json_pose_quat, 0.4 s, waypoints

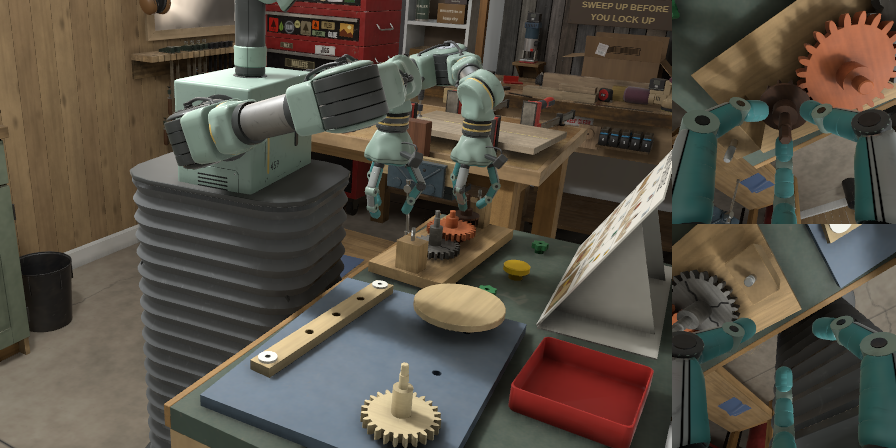R 349 -41 143, 0 0 -100, -95 -32 0, 58, tips 0 -37 146, 32 19 146, -32 18 146. L 458 191 101, 0 0 -100, -20 -98 0, 34, tips 0 25 145, 22 -12 145, -21 -12 145. Base. Camera 732 -1208 565, -36 86 -35, 92 40 4
{"right": {"position": [0.349, -0.041, 0.143], "rotation": [0.002, 0.814, -0.581, 0.000], "gripper": 0.058, "thumb": [0.000, -0.037, 0.146], "index": [0.032, 0.019, 0.146], "middle": [-0.032, 0.018, 0.146]}, "left": {"position": [0.458, 0.191, 0.101], "rotation": [0.001, 0.995, -0.098, 0.001], "gripper": 0.034, "thumb": [0.000, 0.025, 0.145], "index": [0.022, -0.012, 0.145], "middle": [-0.021, -0.012, 0.145]}, "base": [0.000, 0.000, 0.000]}

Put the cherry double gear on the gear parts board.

{"right": {"position": [0.348, -0.041, 0.144], "thumb": [0.000, -0.036, 0.146]}, "left": {"position": [0.459, 0.192, 0.089], "rotation": [0.002, 0.995, -0.098, 0.002], "gripper": 0.044, "thumb": [0.000, 0.030, 0.147], "index": [0.026, -0.015, 0.147], "middle": [-0.026, -0.015, 0.147]}}
